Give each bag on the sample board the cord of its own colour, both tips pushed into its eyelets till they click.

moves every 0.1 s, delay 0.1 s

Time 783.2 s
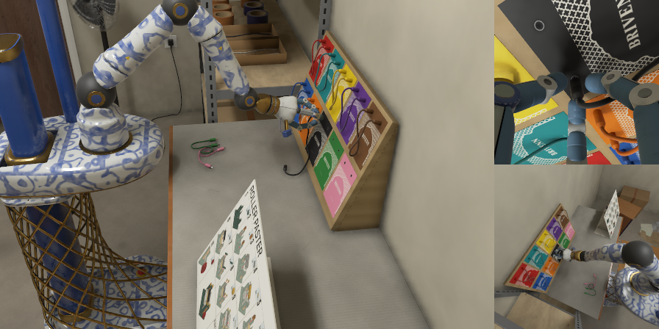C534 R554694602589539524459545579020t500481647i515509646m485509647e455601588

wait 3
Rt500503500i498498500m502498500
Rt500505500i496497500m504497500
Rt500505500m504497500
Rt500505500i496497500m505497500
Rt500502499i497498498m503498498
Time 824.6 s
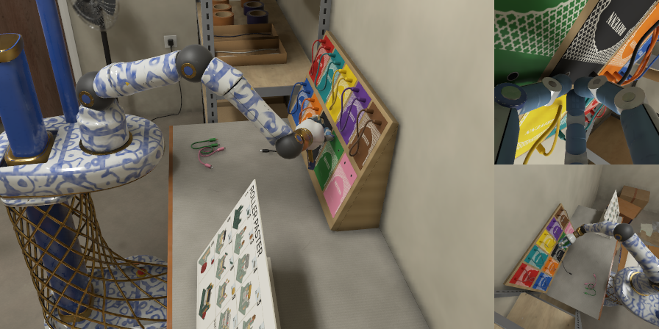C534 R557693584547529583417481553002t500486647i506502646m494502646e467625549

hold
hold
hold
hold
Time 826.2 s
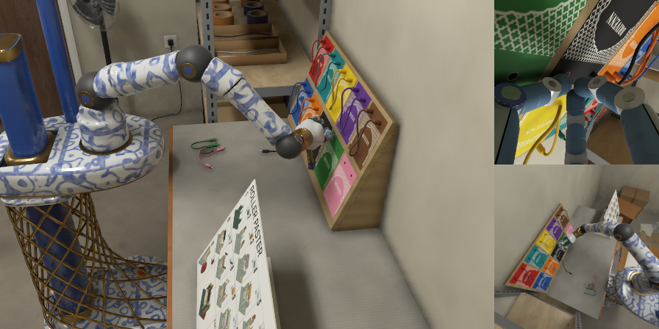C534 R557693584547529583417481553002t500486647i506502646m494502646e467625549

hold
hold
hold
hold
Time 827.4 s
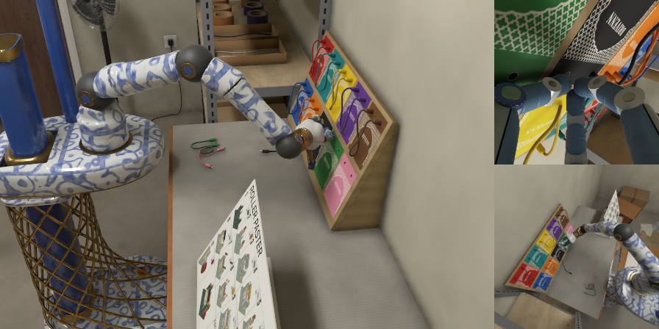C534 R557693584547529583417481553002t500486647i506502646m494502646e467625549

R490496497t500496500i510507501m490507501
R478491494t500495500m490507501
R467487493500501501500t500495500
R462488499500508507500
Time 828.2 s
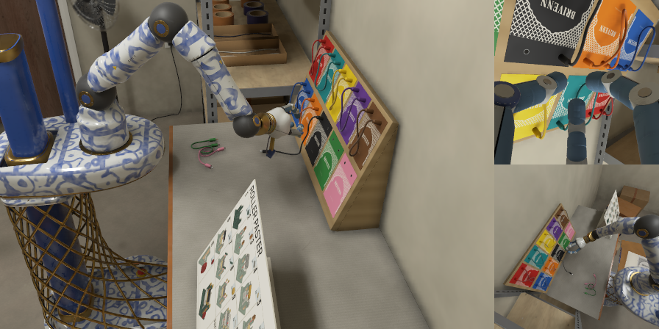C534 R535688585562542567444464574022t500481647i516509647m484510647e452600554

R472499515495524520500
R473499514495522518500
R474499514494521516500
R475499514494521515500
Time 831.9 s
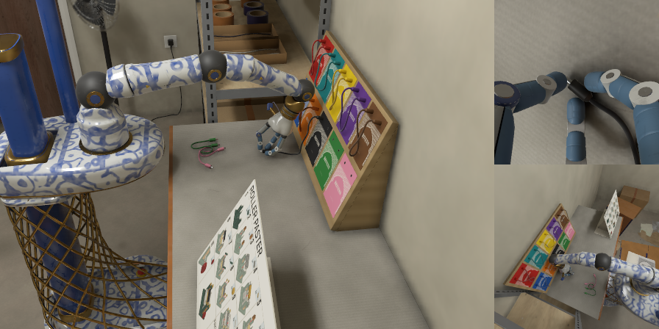C534 R515733616453588500588547501018t500480647i514507646m486507646e474646591

Ri496501500m504501500
Ri496503500m504503500
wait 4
R500500500
R500498500
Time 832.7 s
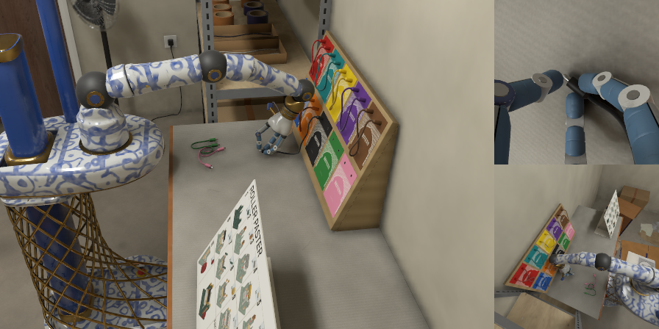C534 R515732616453588500588547501015t500477647i511504648m489504648e474646591

R500496500
R500494500m505500499
R500493500i495500498m507497498
R500492500m508496498
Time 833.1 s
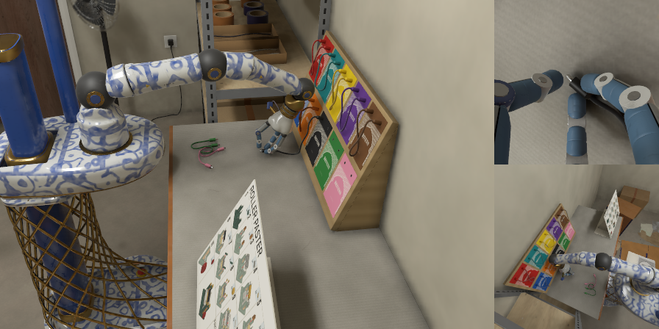C534 R515731616453588500588547501017t500477647i511507649m488507649e474644591

Ri495499498m509496498
hold
hold
hold
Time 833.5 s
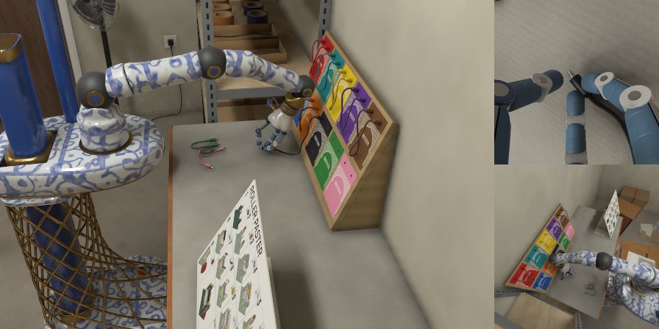C534 R515729616453588500588547501016t500477647i512507649m490504650e473643591

R495500494497506503500
R490501488494512506500
R487502483491516509500
R485503481490518510500
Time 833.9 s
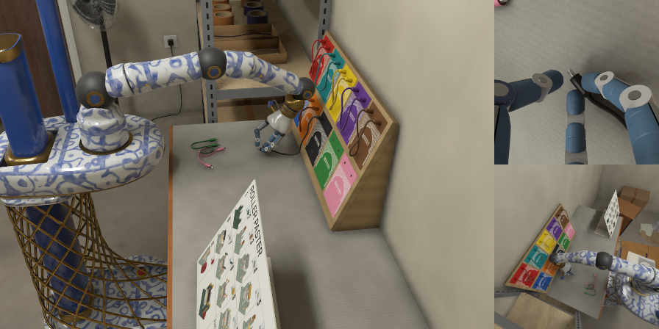C534 R513729614449586501586550491015t500477647i513507649m491504650e474643590

R487505485491515508500
R489507491494510506500
R493507496497505503500
R497505499
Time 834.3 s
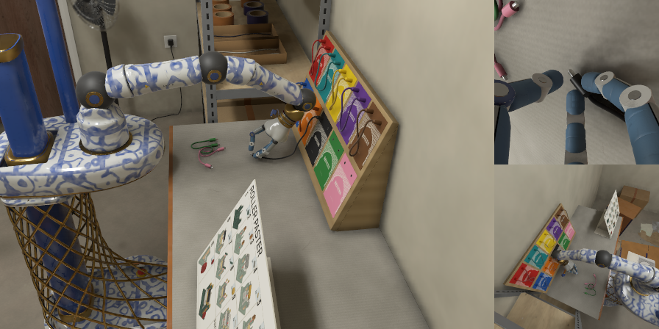C534 R507731607439580502574557466015t500477647i513507649m491504650e475645587

R499504500
Ri495502499
hold
Ri496504500
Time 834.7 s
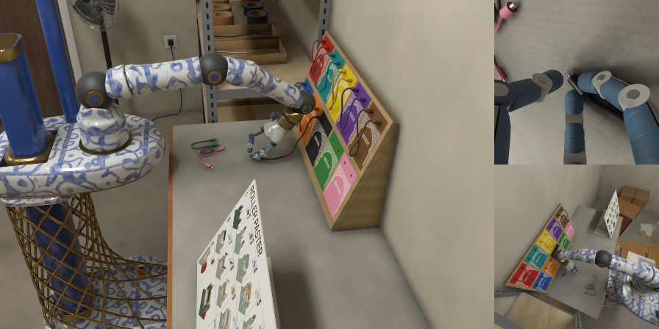C534 R507732607439579503573558464014t500477647i512504648m490503650e475646587

Rt500504500i506504500m494504500
Ri510506500m490506501
Rt500503500i509505499m491505500
R500501500500500500500i512507501m493504500
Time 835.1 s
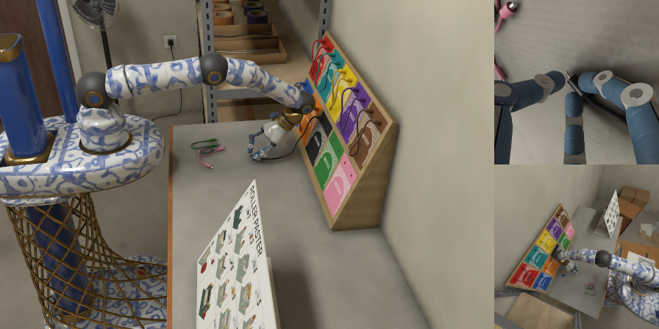C534 R506733607439579502573558464016t500480647i513504646m486505650e475646587

Ri514510504m498502501
Ri512510506m502499501
Ri505508505m504498501
Ri499506504m506497500
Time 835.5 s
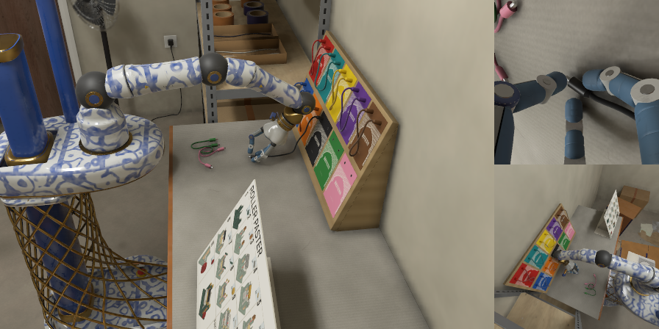C534 R506732607439579503573558464023t500481647i517505645m481508650e475646587

Ri495506503m503498500
Ri494506503
Ri495507503
Ri501509504
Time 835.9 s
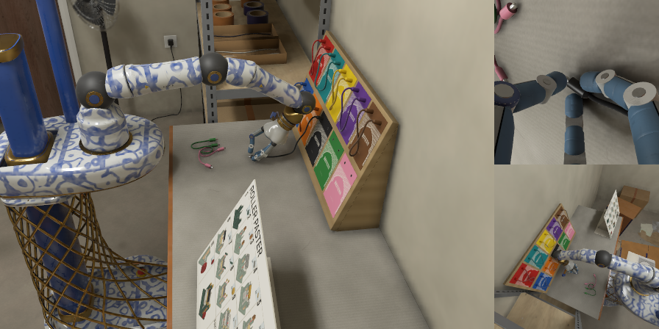C534 R506732607439579503573558464016t500481647i512505647m485505651e475646587

Ri508510504m500500499
Ri514512504m501501499
Ri513509503m501501498
R500502500i513508502m500501500
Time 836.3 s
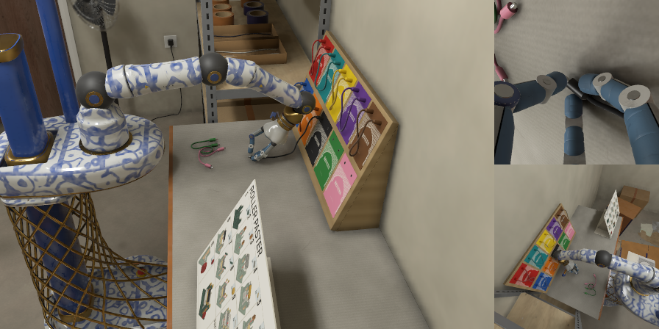C534 R506732607439579503573558464015t500481647i511505647m485505650e475646587

Ri514507502
R501500501i504505500m498504497
R500498501i503506501
R500496500502500501500i502506501
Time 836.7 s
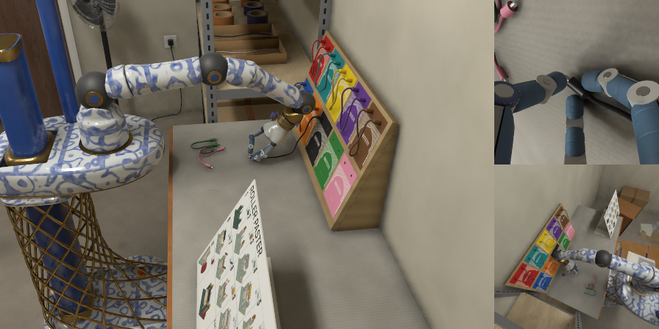C534 R506732607439579503573558464019t500481647i516506646m485507649e475646587

R500496498506502502500i502505501
R499498497509503503500i501501500
R499498497511503504500i499499500
R499498497511503504500i499498500
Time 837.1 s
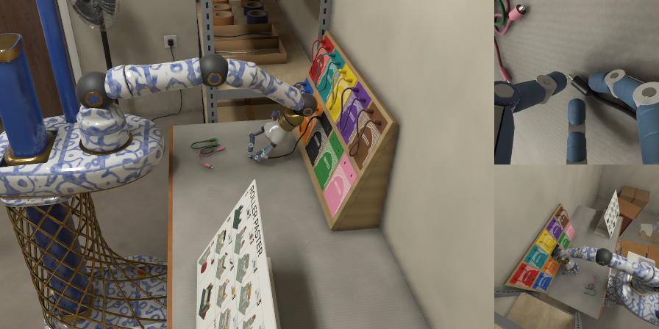C534 R506731606437577510571562467023t500481647i517512647m484510646e475646583

R499499497511503503500
R499499498509502502500
R500499498504501501500
hold
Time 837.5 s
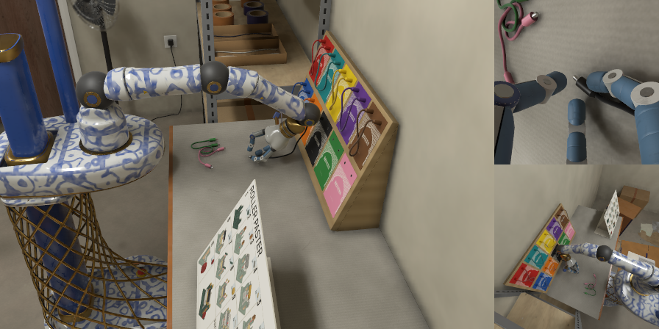C534 R506730606434571524566570475022t500481647i517510647m484510646e476648577

hold
R499507501
R498513502
R499509502
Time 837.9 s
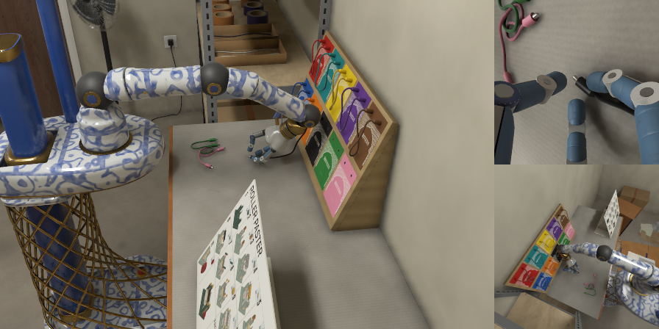C534 R506731606434571525566571475022t500481647i517510647m484510646e476649577

hold
hold
R499504500i501504502m500504502
Ri502505502
R499504501i502506502m499506502
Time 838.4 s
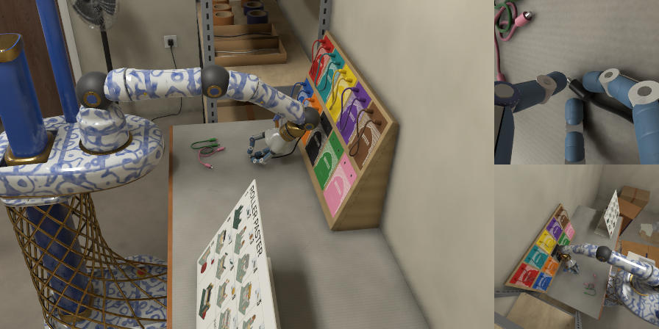C534 R506733606434571525566571475019t500481647i515506645m484506645e476651577

Ri502507502m499507502
Ri502508502m499508502
Ri502509503
Rt500506500i489497499m511497500
Ri486496497m515496497
Rt500504500m513497497
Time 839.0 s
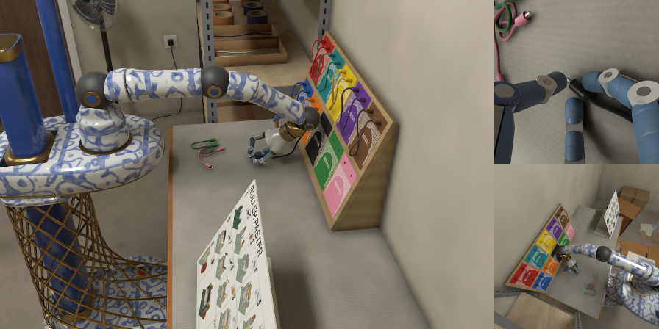C534 R506733606434571525566571475017t500482647i514505646m485505646e476651577

Ri492502498m508502498
Rm508504498
R499502500m507504498
Ri493503499
